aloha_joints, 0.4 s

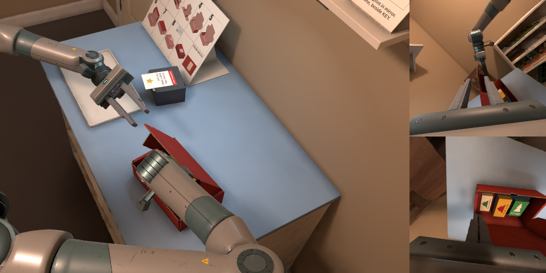R joints 97 51 -112 137 -128 76 99, 540 -238 905, 46 -2 -89, 9 100 3, 2. L joints 59 47 -79 103 -14 38 44, 552 18 995, -5 -100 0, -82 4 -57, 40. Torso joints 690. Base. Camera 106 -643 1900, 47 42 -78, 74 -67 8
[1.036, 0.820, -1.377, 1.793, -0.242, 0.666, 0.762, 0.31, 1.693, 0.893, -1.963, 2.384, -2.232, 1.327, 1.722, 0.02, 0.690, 0.000, 0.000, 0.000]

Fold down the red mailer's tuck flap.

[1.043, 0.789, -1.387, 1.797, -0.251, 0.630, 0.770, 0.31, 1.692, 0.894, -1.963, 2.381, -2.229, 1.322, 1.719, 0.00, 0.689, 0.000, 0.000, 0.000]
